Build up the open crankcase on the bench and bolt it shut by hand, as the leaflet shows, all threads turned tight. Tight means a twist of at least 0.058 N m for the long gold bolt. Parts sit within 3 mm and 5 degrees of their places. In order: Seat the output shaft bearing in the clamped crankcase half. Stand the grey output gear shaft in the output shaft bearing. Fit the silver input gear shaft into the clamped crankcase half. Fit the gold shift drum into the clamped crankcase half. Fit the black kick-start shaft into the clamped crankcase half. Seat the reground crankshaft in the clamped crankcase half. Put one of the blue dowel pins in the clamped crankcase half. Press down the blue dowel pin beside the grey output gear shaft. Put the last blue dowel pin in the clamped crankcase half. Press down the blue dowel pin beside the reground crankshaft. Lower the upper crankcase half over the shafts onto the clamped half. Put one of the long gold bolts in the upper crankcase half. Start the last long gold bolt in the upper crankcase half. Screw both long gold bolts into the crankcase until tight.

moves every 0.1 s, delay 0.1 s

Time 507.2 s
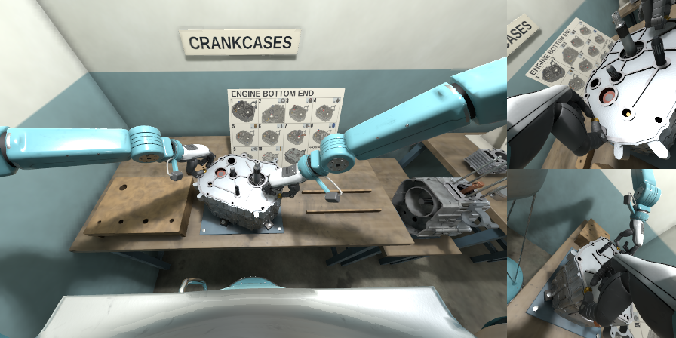C553 R519618310500600500401500515007t518531607i518563608m507543574e592519293 L457617334500600500440500420006t523468605i518438607m506456574e386541279

R500500499500485500500e519536494 L499501500500483500500t495501501
R499500499500474499500 L499501500500469500500
R500501499500464500500 L499501499500456500500
R500500499499457501500 L499500499500449500500e524518518
R499500499500454501500 L499500499500445500500i500500501
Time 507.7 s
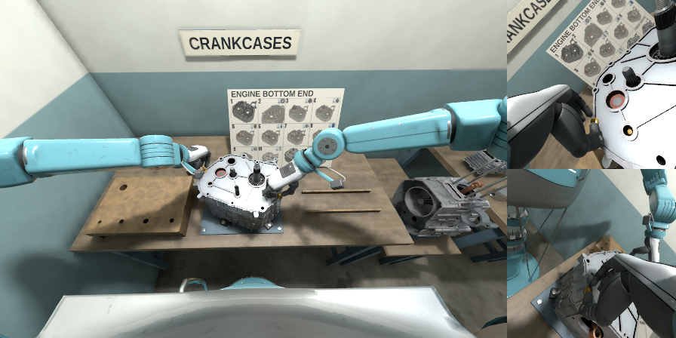C553 R519618310501600500403501477007t518531606i518563608m507543574e600538292 L456618334500600500482500402007t518468606i518438607m506456574e388548280

R499500497500453500500 L500500499500444500500e539516525
R500501498500456500500 L500500498500448500500
R500501499500472500500 L500500498500467501500
R500500500500489499500 L500501499499487501500
R500500500501498499500
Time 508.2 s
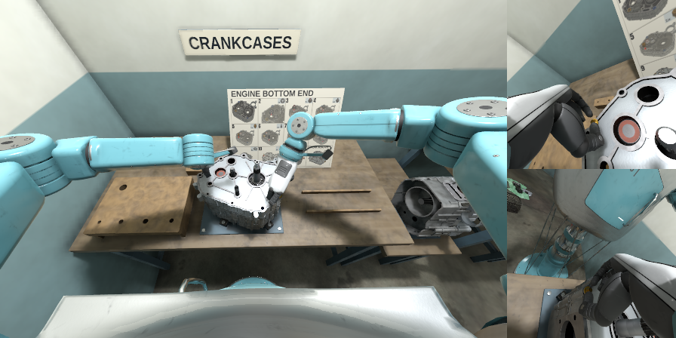C553 R519618309499600499441499419007t518531606i518563608m507543574e587545298 L456617334501600501562500421007t518469606i518437608m506456574e404556290

hold
hold
hold
hold
hold
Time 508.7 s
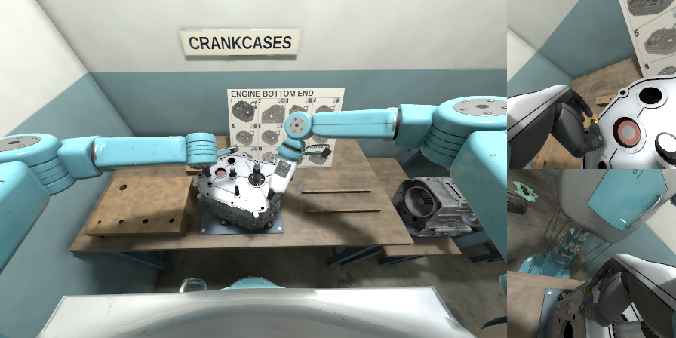C553 R519618309500600500445500417007t518531606i518563608m507543574e586545298 L456618333500600500566500425007t518469606i518437608m506456574e405556290

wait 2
Rt500502500i500498500 Lt500498501i500503500
Rt500505500i500495500 Lt500495501i501505500
Lt500495500i501505500
Ri501495500 L500500500t500501500i501505500
Rt500498500i501495500 Lt500502499i500505500
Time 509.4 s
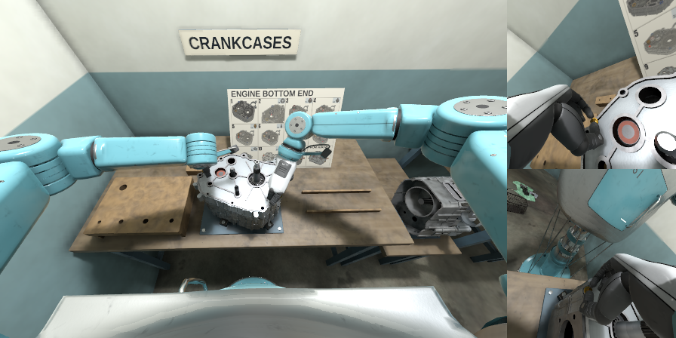C553 R519618309500600500445500417002t518534607i518559608m507543574e586545298 L456618333500600500566500425003t518467607i519442608m506456574e405556290

R500501499i501495500 Li500505500
Rt500499500i500499500 Lt500497498i500503498
Rt500504498i500498498m500500499 Lt501493497i501505496m500500497
Rt501508496i501496497m500500497 Lt501490495i502508493
Rt501510495i501493495 L500500500m500500497
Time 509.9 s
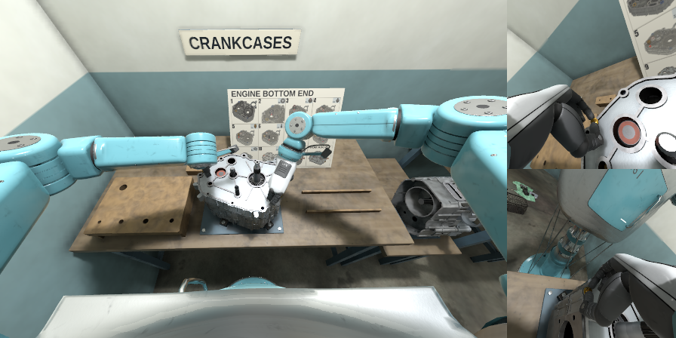C553 R519618309500600500445500417001t517533607i519555608m507543574e586545298 L456618333500600500566500425002t518467607i518444609m506456573e405556290

Rm500500497 Lt501490495i502511493m500500497
Rt501510495i502491495m500500497 Lm500500497
R500500500500502500500m500500497 L500500501501502500500i502511494m500500497
R500501500500517500500m500500497e513496495 L500500501500520500500
R501501501500535500500 L500500502500541500500t501491496m500500497
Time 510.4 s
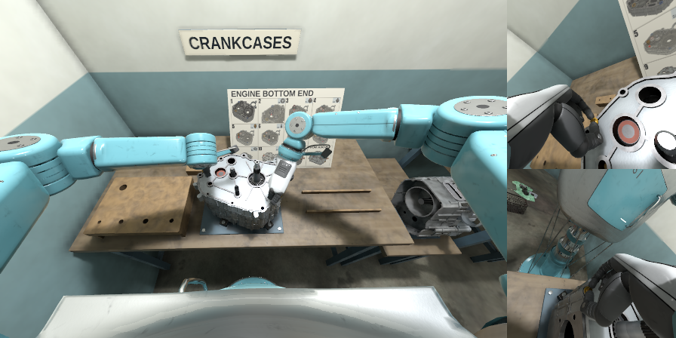C553 R519618309500600500444500417000t517534606i520556608m507544569e586545298 L456618333500600500565500424001t518466606i518444609m506456568e405556290

R501501501500545500500i500490495m500500497e533491485 L501500501500553500500t501493497i502507496m500500497e461482479
R501502501500546500500 L501500501500556500500t500497498i501504498
R501502501500545500500m500500497e522481488 L501500501500554499500t500497498
R501502501500543500500e509469494 L501500501500551499500m500500501
R501502501500536501500e496460500 L501500500500543500500t499496498i500503499m500500502e489478493
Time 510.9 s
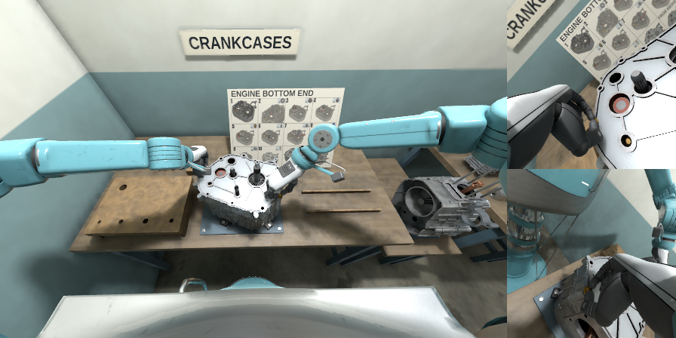C553 R519617309501600500403501476000t517534606i519555608m507544565e600538292 L456618334500600500484500401000t519464606i520448607m506456565e388548281

R501502501500526501500m500501498e490465503 L501500500500532500500t498495497i500504498
R501502499499520500500e492481502 L500499502500525500500t499495498i500504498
R500502498499518500500 L499499502499522500500t500494498i501504498m500499500
R500502498500518501500 L499499503499521500500
R500502499500519501500 L499499503500522500500t500492497i501505498m500499499
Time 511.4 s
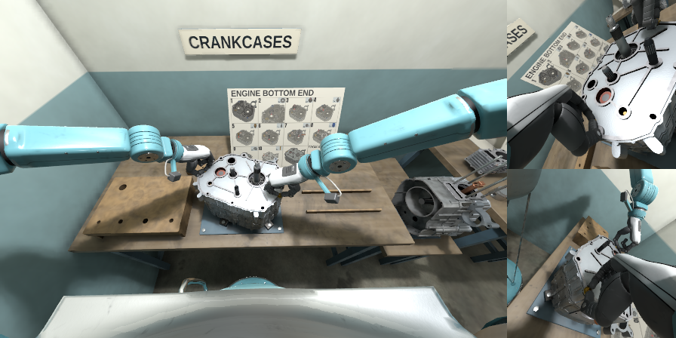C553 R519617310501600500403501524001t517534607i519555608m507545563e599526291 L457617333500600500431500427000t519462605i520451606m506456567e386539279

R501502500500521500500 L499499505501524500500t500492497i501506497m500500498
R501502500500522499500t502510495 L500499505501526500500t500491497
R501502500500523500500 L500499506500527500500t501490496i501505497m500500498
R501503500500526500500 L500500506500530501500
R501502500500533500500t502510495i502490494 L502499506500539500500t501490495
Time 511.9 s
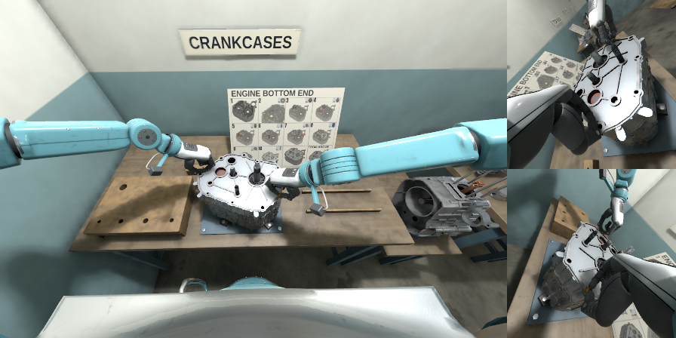C553 R520617310500600500418500558000t517534606i519555608m507545563e607541287 L457617333500600500407500464000t518460606i520455605m506456564e387541281

R501502500500540500500e488526505 L503499504499548500500
R501502500500544501500 L503499504499553500500
R501502499500546501500e470524514 L504498503500556500500
R501502499500547500500e462519518 L504499501500556500500t505491496m500499499
R501502499500547500500 L505499500500556501500
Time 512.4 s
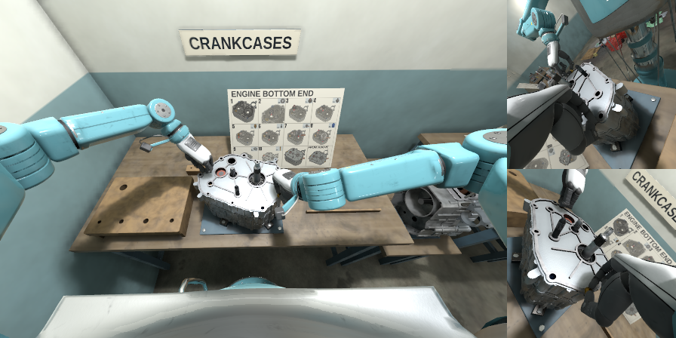C553 R520617310500600500476500597001t517534607i519555608m507545563e599554290 L457618334500600500411500546000t513459605i521457603m506456563e402550291

R501502499500547500500e458521512 L504499499500557501500
R501502499500543499500e460512512 L503499498499552501500t505494498i500500501m500500501
R500502499500526499500 L503499498499532501500t505497499i499497502m500501502
R500501499500510499500 L502499497499512501500m500501504
L501500498t506496498m500501504
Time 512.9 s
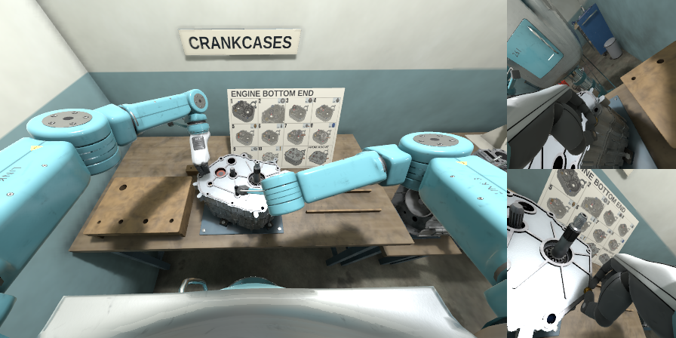C553 R521617309500600500546500589001t517534607i519555608m507545562e581561296 L458617333500600500478500598000t512459606i521458603m506455563e426550299

Lt505499500i498492505m500501505
Lt506499500m500501505
Lm500500505
Lm500500504
hold
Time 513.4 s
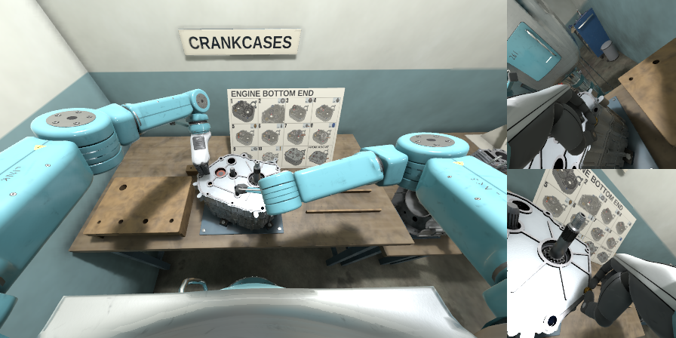C553 R521617309500600500548500588001t517534607i519555608m507545562e580561296 L457617334500600500480500598000t512459606i521457603m507457571e427550299

Lt507492496i500501500m500500501
Lm500500497
Rt501508496i501492496 Lm500500498
Rt500503499i500497499 Lt506496497i499496501
Rt500499500i500501500 Lt506504500i498486504m500500502
Rt500498500 Lt505509501i497480505
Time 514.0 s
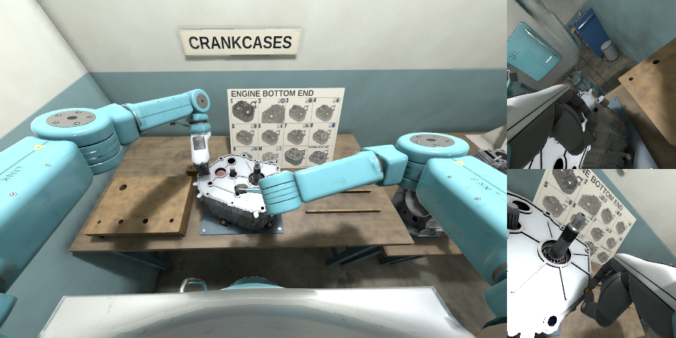C553 R521617309500600500548500588001t517534607i519555608m507545562e580561296 L458617333500600500480500598000t511459606i521457603m507457571e427550299

Rt500497500i500503500 Lt506510502m500500502
Rt500497500 L502499496i496480507m500500502
R500501499t500495501i499506501 Lt504504500i496479508
Rt500496500i499506501 Lt501501499i496477508
Rt500496500i499506501 Li496474509
